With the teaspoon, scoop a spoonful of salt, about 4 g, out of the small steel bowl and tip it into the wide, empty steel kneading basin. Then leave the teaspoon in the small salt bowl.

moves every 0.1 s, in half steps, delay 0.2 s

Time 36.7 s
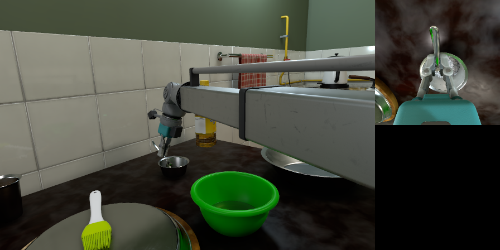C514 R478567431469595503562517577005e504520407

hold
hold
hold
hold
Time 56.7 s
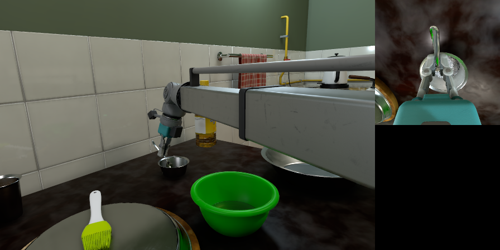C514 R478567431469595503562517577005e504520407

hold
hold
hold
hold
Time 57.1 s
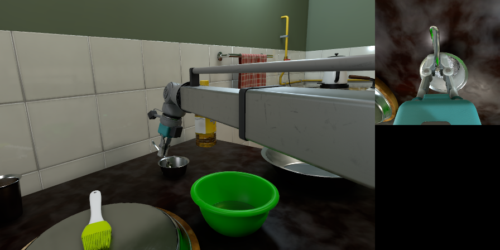C514 R478567431469595503562517577005e504520407

hold
hold
hold
hold
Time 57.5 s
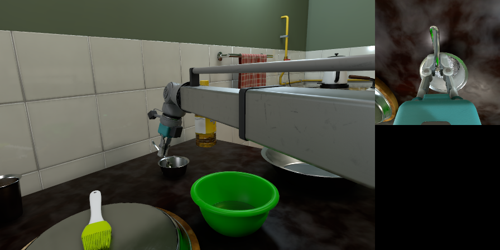C514 R478567431469595503562517577005e504520407

hold
hold
hold
hold
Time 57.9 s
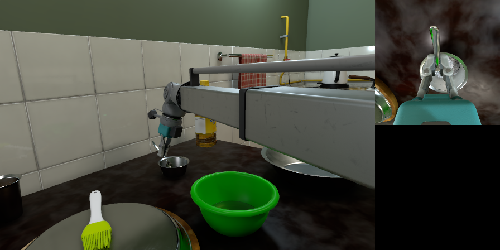C514 R478567431469595503562517577005e504520407

hold
hold
hold
hold
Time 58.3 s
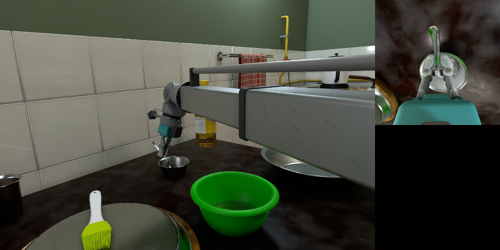C514 R478567431469595503562517577005e504520407

hold
hold
hold
hold
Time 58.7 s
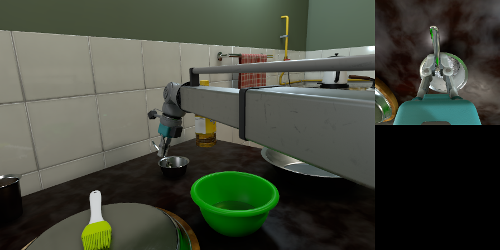C514 R478567431469595503562517577005e504520407

hold
hold
hold
hold
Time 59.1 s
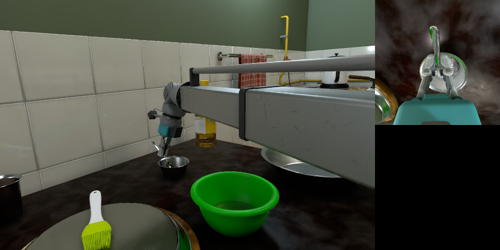C514 R478567431469595503562517577005e504520407

hold
hold
hold
hold
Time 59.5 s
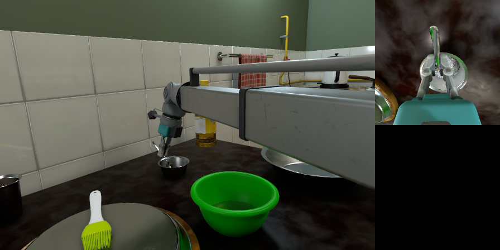C514 R478567431469595503562517577005e504520407

hold
hold
hold
hold
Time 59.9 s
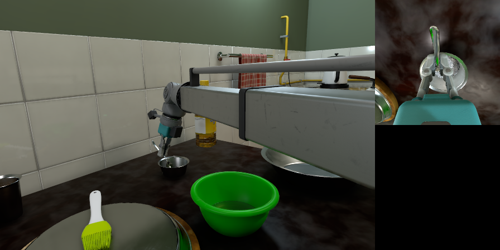C514 R478567431469595503562517577005e504520407

R497500492502492499500
R495500485504482499500
R489502476506470498500
R488502472506460498500
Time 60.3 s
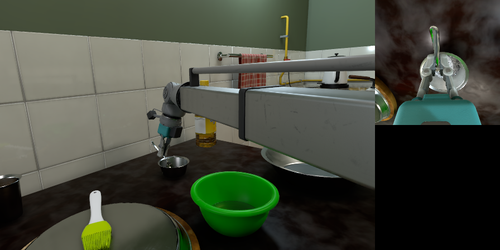C514 R477567429470595503557516581005e503520406

R491500474504454499500
R496500476504452499500
R501500478502452499500
R505500479500450500500
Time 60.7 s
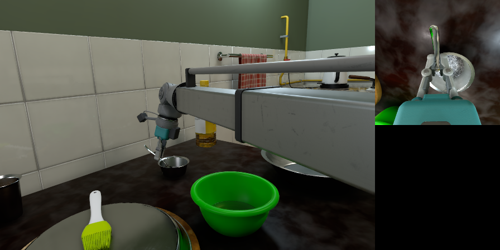C514 R475567424471596497528512595005e501520403

R509500482498450501500
R509500484498450501500
R509500484499450498500
R510500486499450498500
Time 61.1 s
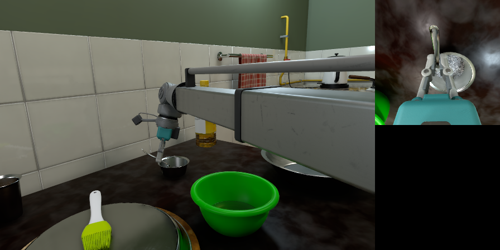C514 R477567420474596486491512599005e501520404

R512500485500452500500
R514500486500452500500
R515500488500450500500
R516500490498450501500
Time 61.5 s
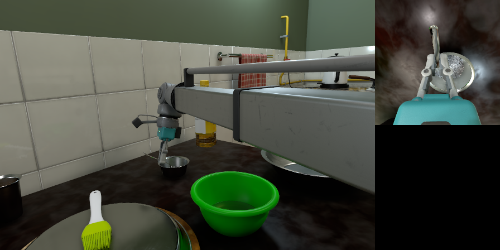C514 R479567416481596478456511589005e500520405

R516500490498450501500
R516500492500450500500
R517500494500450500500
R520500497500450500500
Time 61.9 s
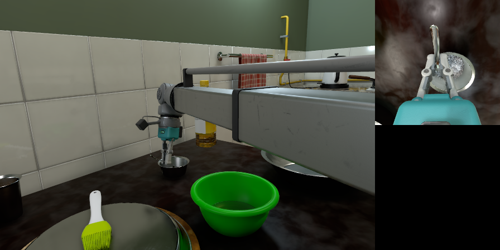C514 R483567414490596473426511566005e499520406

R519500500500452500500
R519500500499452498500
R519500500499450498500
R518498502500450500500
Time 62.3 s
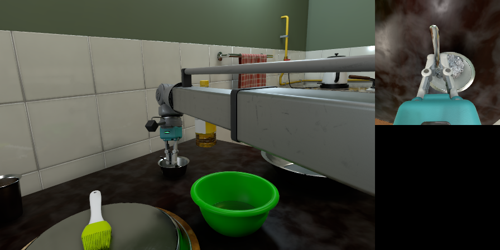C514 R487567414501596471407512535005e498520406

R518498504500450500500
R517500505500452500500
R512504504506464500500
R506506504513476500500
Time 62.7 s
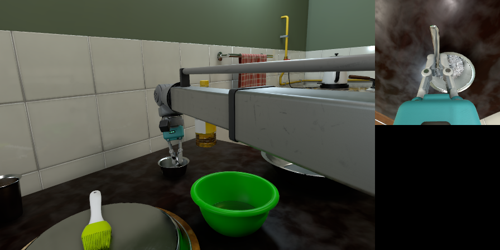C514 R491567415512596474401512498005e497520406

R498506501523488500500
R495508498532496501500
R495504498537500502500
R496500499537502502500
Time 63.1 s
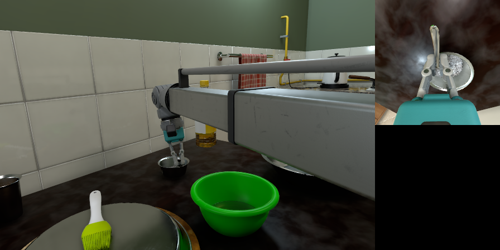C514 R491568415514599491401513489005e496520398

R494498500534500501500
R494494500534500501500
R495490498534500501500
R496486495535500503500
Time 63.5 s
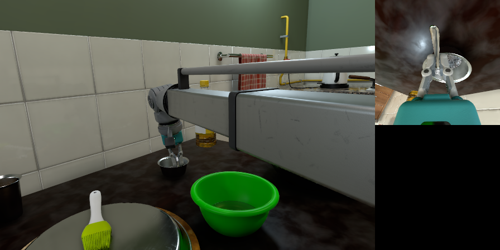C514 R490568415513598517401514493005e496520385

R495480493537500502500
R495476491539500501500
R495476491532500501500
R496482495522500501500
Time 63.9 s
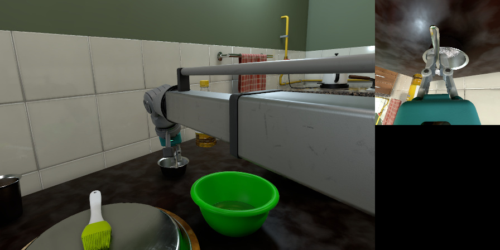C514 R489564414512590542401514497005e496520372

R499490498511500500500
R499496498504500501500
hold
hold
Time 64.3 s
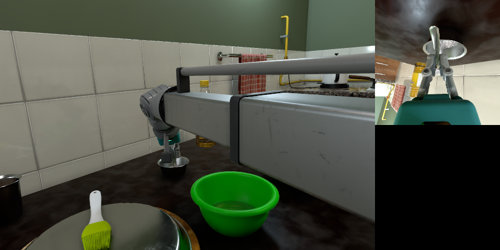C514 R489562413511585552401514499005e497520367

hold
hold
R500498500
R500488500e500490500
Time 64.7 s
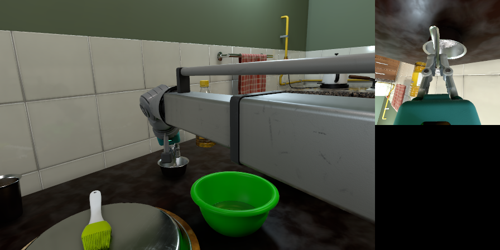C514 R489562413511585552401514498005e497520367

R500472500e500474500
R500458500e500460500
R500450500e499456498
R500454500e500456500
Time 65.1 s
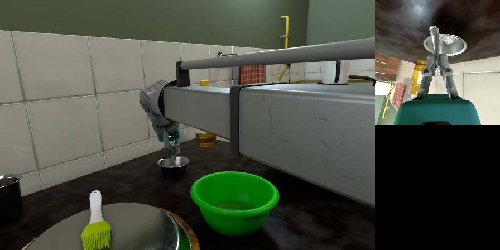C514 R489557413511585552401514498005e496515367

R500464500e500464500
R500482500e501482502
hold
hold
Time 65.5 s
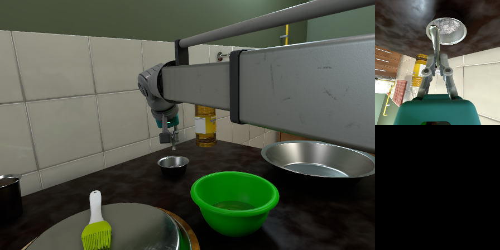C514 R489549413511585552401514498005e496508367

hold
hold
R511500494500508500500
R524500489500518500500
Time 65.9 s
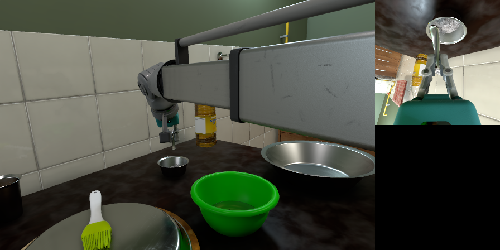C514 R489549413511585552401514498005e496508367

R538498482500532500500
R551500478499542498500
R562500476499548498500
R568500476499550498500
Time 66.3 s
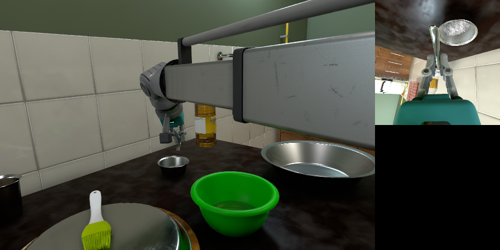C514 R496549409522585548403514520005e499508365

R575500478499550498500
R580500480500550500500
R585500483500552500500
R592500484497552499500
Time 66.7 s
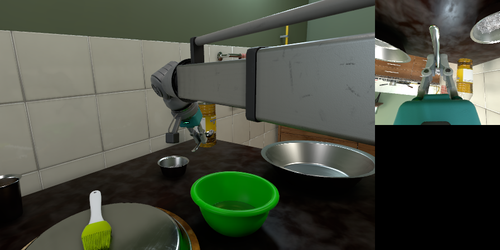C514 R512549405538585536417514554005e506508365

R600500484497550499500
R607500483498546501500
R610500482498540501500
R608502483496536501500
